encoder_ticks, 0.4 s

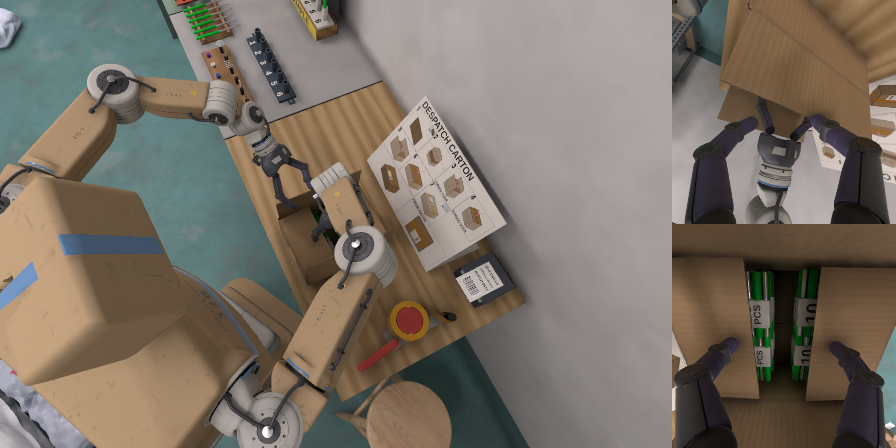R joints 95 -1 -119 65 -65 15 8, 449 -111 118, 0 0 -100, -87 49 0, 104, tips 0 -60 146, 0 61 147. L joints 90 19 -104 76 -36 30 -11, 447 2 216, -9 -72 -69, 97 8 -21, 60, tips 0 39 146, 0 -38 146. Torso joints 538. Base. Camera 130 -288 1133, 31 17 -94, 58 -82 4
3125,2039,692,2785,1313,2224,2134,104,0,-60,146,0,61,147,3074,2269,862,2915,1637,2385,1921,60,0,39,146,0,-38,146,538,0,0,2048

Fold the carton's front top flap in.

3116,2038,687,2778,1320,2221,2130,67,0,-47,147,0,39,148,3062,2233,876,2905,1629,2381,1955,60,0,40,146,0,-38,147,538,0,0,2048
